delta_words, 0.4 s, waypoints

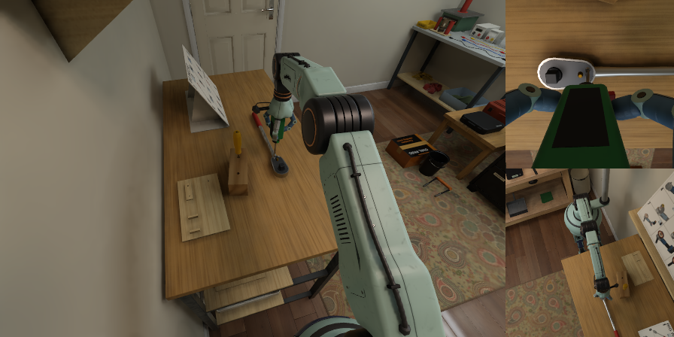R 94 542 672, -2 100 0, 26 1 96, 39, tips 0 -35 137, 23 14 132, -18 12 131. Base. Head -16 48. Camera 703, 0 74 67, 100 0 0

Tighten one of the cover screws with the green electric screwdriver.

R left 1 down 4 tipaway 0 close 15t500524488i474480472m524492482 B500500500
